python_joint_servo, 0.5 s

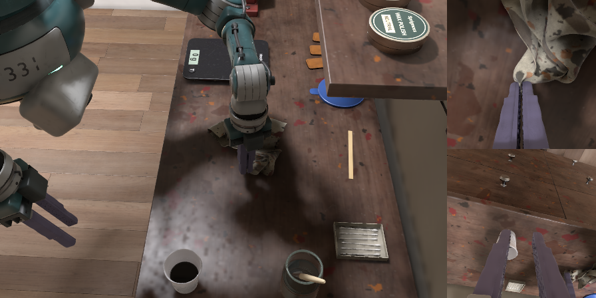R joints 86 51 -91 136 73 -70 33, 283 -79 165, 21 31 -93, -82 57 0, 26. L joints 33 55 -44 103 61 -92 12, 311 279 45, 0 0 -100, 38 92 0, 2. Torso joints 675. Camera 724 -142 790, -49 43 -76, 67 75 -1
right.servo_j([1.494, 0.886, -1.586, 2.380, 1.281, -1.222, 0.571])
right.gripper.move(0.026)
left.servo_j([0.575, 0.968, -0.762, 1.804, 1.068, -1.603, 0.214])
left.gripper.move(0.002)
torso.move(0.675)

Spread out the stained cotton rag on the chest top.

left.servo_j([0.621, 0.843, -0.910, 2.040, 0.866, -1.743, 0.282])
left.gripper.move(0.004)
